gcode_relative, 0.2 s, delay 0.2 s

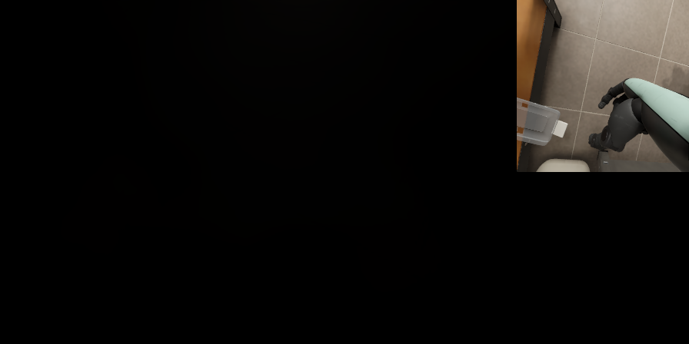R 124 -215 213, 61 -42 -67, -55 38 -74, 32, tips 15 14 125, 23 78 126, 5 43 75, -11 40 66, -27 37 60. Base. Camera -975 148 2341, 58 -2 -81, 1 -100 3

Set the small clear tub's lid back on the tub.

G91 G1 X0.0 Y0.0 Z0.0 A0.0 B0.0 C0.0 S31.9
M100 (base) 3.1 -19.9 -1.1
